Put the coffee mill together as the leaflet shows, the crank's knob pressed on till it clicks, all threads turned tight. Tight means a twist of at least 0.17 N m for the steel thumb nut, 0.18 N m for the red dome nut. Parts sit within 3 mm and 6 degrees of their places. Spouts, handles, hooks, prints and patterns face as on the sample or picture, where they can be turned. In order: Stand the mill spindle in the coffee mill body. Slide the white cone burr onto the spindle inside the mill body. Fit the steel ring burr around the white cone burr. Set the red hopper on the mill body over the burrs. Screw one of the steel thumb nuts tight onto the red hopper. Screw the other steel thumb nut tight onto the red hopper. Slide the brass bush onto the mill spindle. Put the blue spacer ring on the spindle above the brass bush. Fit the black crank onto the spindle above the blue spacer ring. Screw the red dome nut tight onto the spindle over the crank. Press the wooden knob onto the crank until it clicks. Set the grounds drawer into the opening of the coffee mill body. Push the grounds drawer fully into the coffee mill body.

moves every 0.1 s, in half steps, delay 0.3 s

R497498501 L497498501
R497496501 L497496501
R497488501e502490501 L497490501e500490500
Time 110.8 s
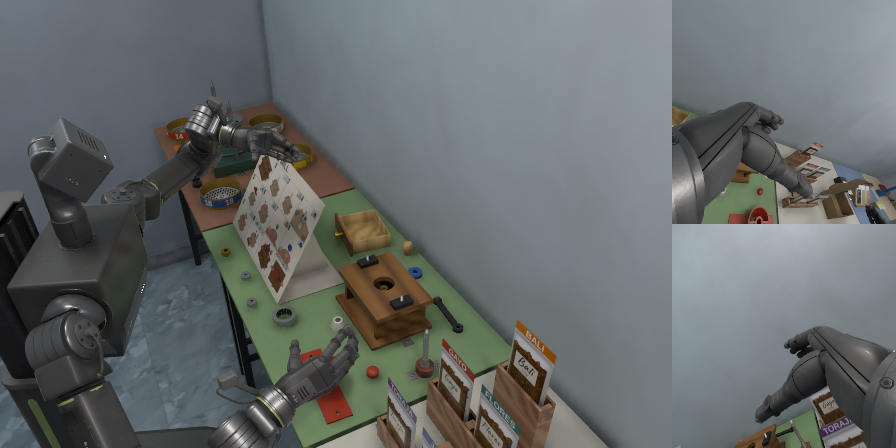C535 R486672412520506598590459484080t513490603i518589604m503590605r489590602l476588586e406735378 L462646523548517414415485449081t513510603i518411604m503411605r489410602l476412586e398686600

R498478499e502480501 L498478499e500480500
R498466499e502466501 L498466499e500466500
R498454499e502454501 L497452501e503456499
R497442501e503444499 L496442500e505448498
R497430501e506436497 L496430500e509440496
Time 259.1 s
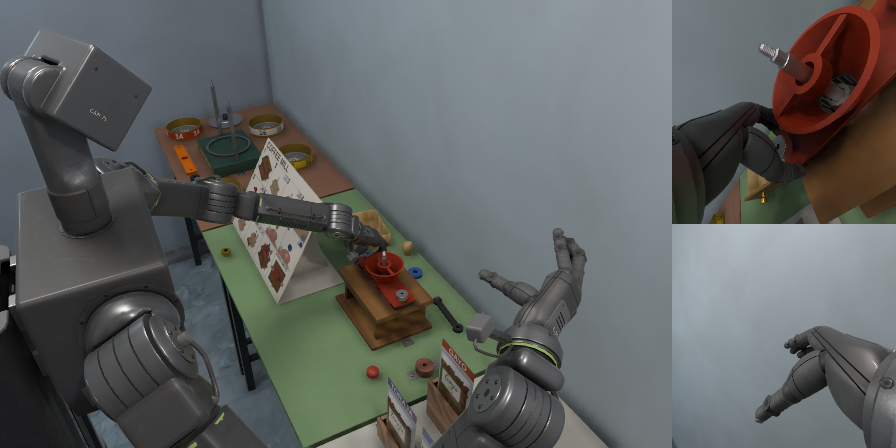C535 R551612384484506598590459518080t513490603i518589604m503590605r489590602l476588586e488674324 L511736544488595527409500458054t513492605i520425605m505425605r492467549l482467544e426665509

L494500505
Lr500499499l500499499
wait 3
L492500506t501463490r499499499
hold
L492500509
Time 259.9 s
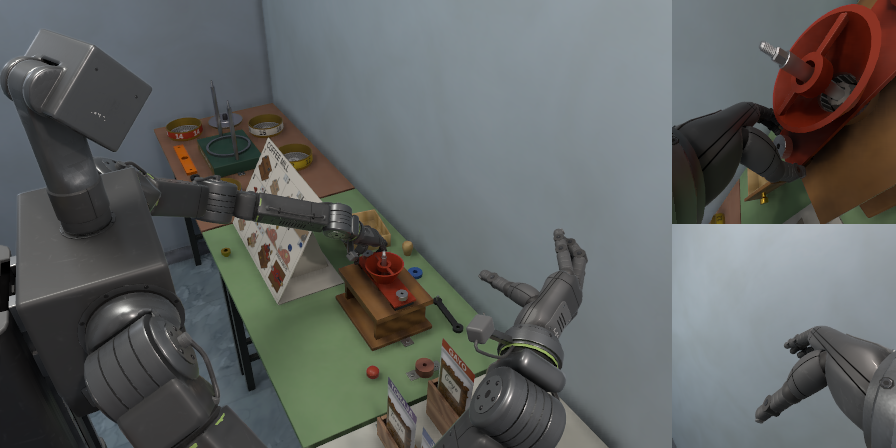C535 R551612384484506598590459518080t513490603i518589604m503590605r489590602l476588586e488674324 L511736544488595527409500459054t514492605i521425605m506425605r492465547l482465542e426665509

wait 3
L494500505
L497500503t499471494i498514499m499514498
L498500501t499490499i499505500m500505500
L497500500t500501500i500499500m500499500
L497500500t500501500m500499500
L497498500t500501500i500498500m500498500
L497490500t500501500i500498500m500498500
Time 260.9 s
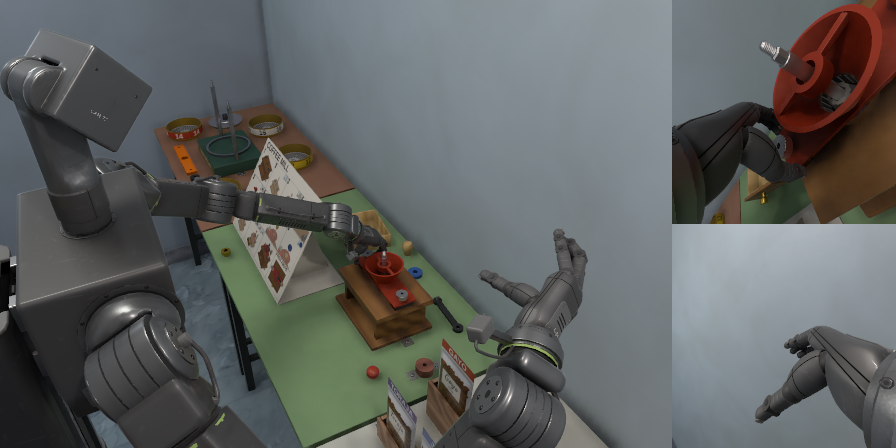C535 R551612384484506598590459518080t513490603i518589604m503590605r489590602l476588586e488674324 L511736544488595527409500458056t514493605i521425605m506425605r491464547l482465542e426665509

L497482497499496498500t498494500i499504500m499503500r500502509l501503508
L500480497499488498500t499480498i498512500m499511499r500502507l501502506
L500482497500478500500t501467494i498518500m499517498r500500503l501501503
L500488497500472500500t502469493i498517499m499515498r500500498l500500498
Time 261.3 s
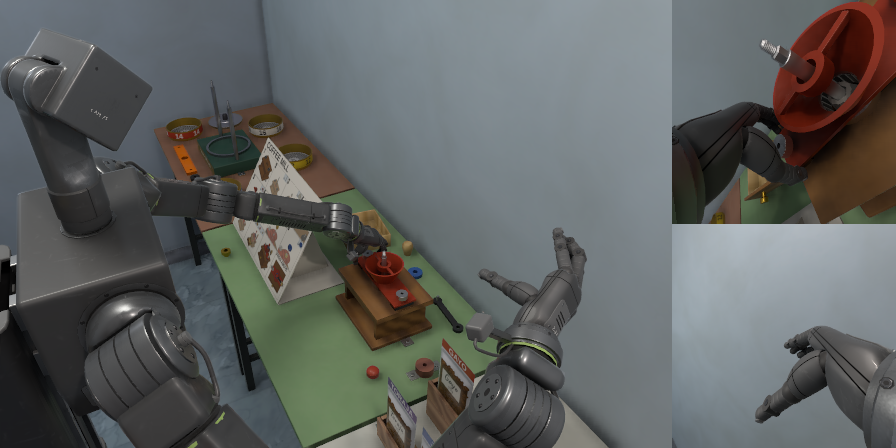C535 R551612385483506598590459518080t513490603i518589604m503590605r489590602l476588586e488674324 L511736544487595527409500458060t514495605i521423605m506423605r491464547l482465542e426665509

L500492497500470500500t503473491i499518497m500514497l500500498
L502494499500472500500t502475490i498522495m500512497r500500498l500500498
L502494499500472500500t503473489i498525495m500511498r500500498l501499498
L502494499500472500500t504474489i497523495m500508498
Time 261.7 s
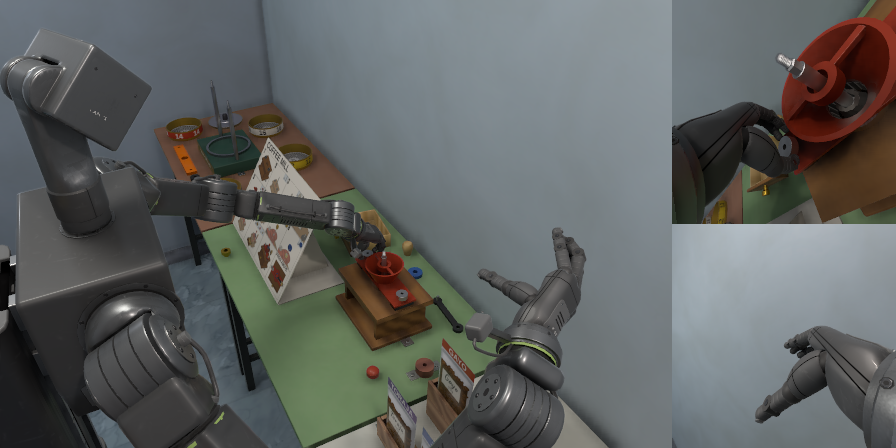C535 R551612385484506598590459518080t513490603i518589604m503590605r489590602l476588586e488674324 L511733544485596525413500450031t513477603i520430606m505438603r491466552l482467547e426665509

L499492498502470499500t505471488i497523495m499509498r500499498l500499498
L499492498500472500500t506476491i496520496m500506498
L502492499500474500500t505484495i500503500m500504499r500499498
L500494497500480500500t503490497i500500501m500502499l500499499
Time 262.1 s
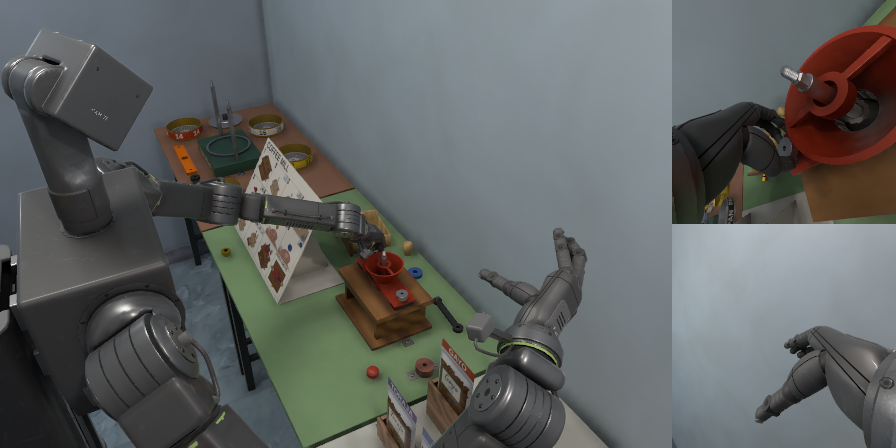C535 R551612385484506598590459518080t513490603i518589604m503590605r489590602l476588586e488674324 L511733543482596523422500438027t511477604i522432606m505443603r491466550l482466545e429666507

L500494497t502494498i500499500m499500500r500499499
Lt501497499i500498500m500499500
Lt501499500i500498500m500499501
Lt501501500m500498500r500500501l501501501
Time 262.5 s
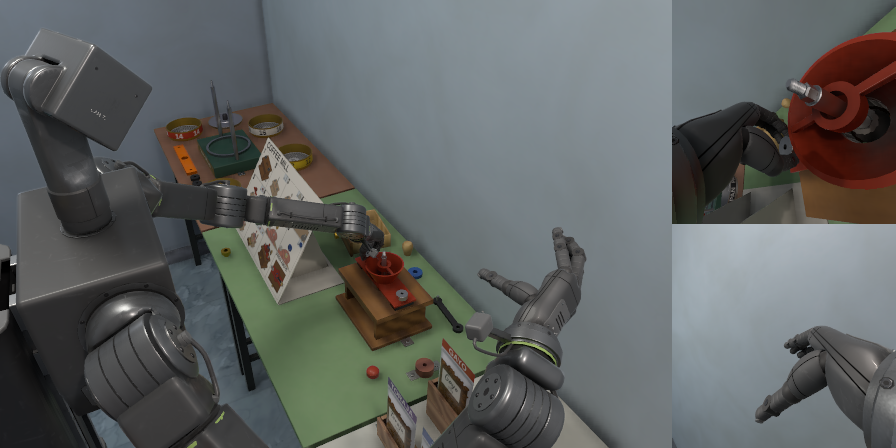C535 R551612385484506598590459518080t513490603i518589604m503590605r489590602l476588586e488674324 L511733543479596520431500427022t514476604i520442605m505442604r492465548l482465543e432666505

Lt499498500i500502500m500501500r500501502l501501502
Lt499499500i500502500m500501500r500501503l501501503
Lt499504500i500501500m500501501r500501505l500501504
hold
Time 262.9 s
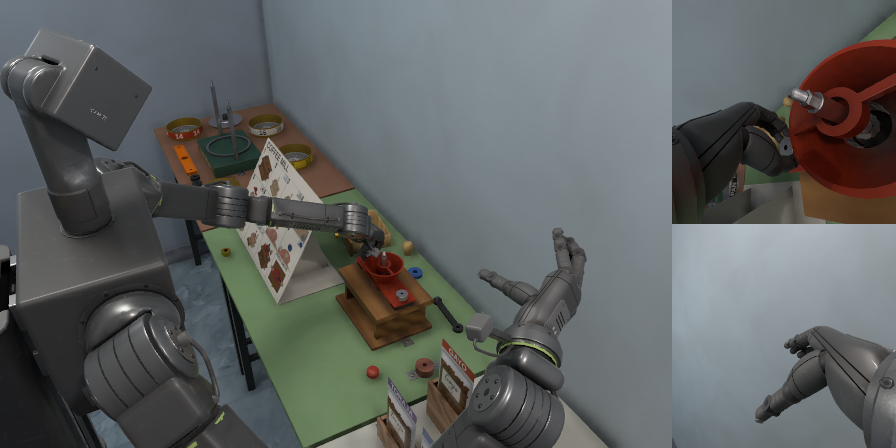C535 R551612385484506598590459518080t513490603i518589604m503590605r489590602l476588586e488674324 L511732543479596520433500426025t514478604i520440605m505440605r492464547l482465543e433666504

Lt499504500
Lt500501500r500500502l500500501
Ll500500501
Lr500500502l500500501
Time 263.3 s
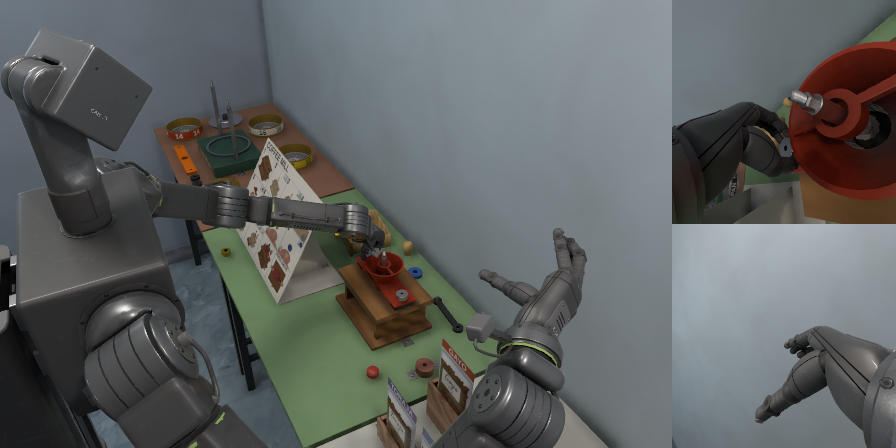C535 R551612385484506598590459518080t513490603i518589604m503590605r489590602l476588586e488674324 L511732543479596520433500426027t513480604i520441605m505440605r492466552l482466547e433666504

Ll500500501
Ll500500501
hold
L497500500
Ll501500501
hold
L497498500
Ll500501500
hold
Lt500496500i500504500m500505500
hold
Lm500501500
Lt500499500i500499500
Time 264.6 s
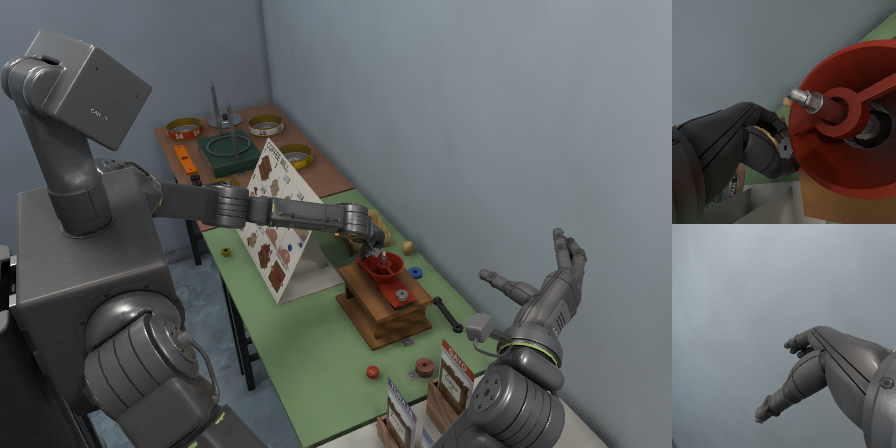C535 R551612385484506598590459518080t513490603i518589604m503590605r489590602l476588586e488674324 L511733543478596520433500426028t513481604i520441605m505440605r492466555l482467550e433666504

Lt500492498i499504499m500506498
Lt501484495i499508498m500511496r500500498l501500498
Lt501484495i499509497
Li499509498r500500498
Lt501485496r500500498l501500498
Lr500500498
